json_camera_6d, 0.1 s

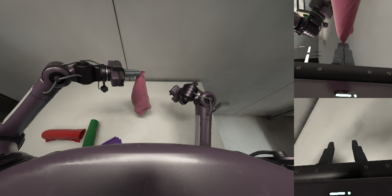R 178 -10 668, -5 7 100, 70 71 -1, 41. L -45 -115 466, 89 -11 44, -34 -80 50, 2. Base. Head 0 58. Camera 1641, 0 -53 -85
{"right": {"position": [0.178, -0.010, 0.668], "rotation": [0.711, -0.698, 0.085, 0.702, 0.713, -0.009], "gripper": 0.041}, "left": {"position": [-0.045, -0.115, 0.466], "rotation": [-0.295, 0.593, 0.749, -0.344, -0.798, 0.495], "gripper": 0.002}, "base": [0.000, 0.000, 0.000], "head": [0.000, 1.013]}

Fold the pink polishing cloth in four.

{"right": {"position": [0.177, -0.011, 0.671], "rotation": [0.593, -0.800, 0.090, 0.801, 0.598, 0.035], "gripper": 0.041}, "left": {"position": [-0.044, -0.115, 0.466], "rotation": [-0.295, 0.592, 0.750, -0.344, -0.798, 0.495], "gripper": 0.003}, "base": [0.000, 0.000, 0.000], "head": [0.000, 1.012]}
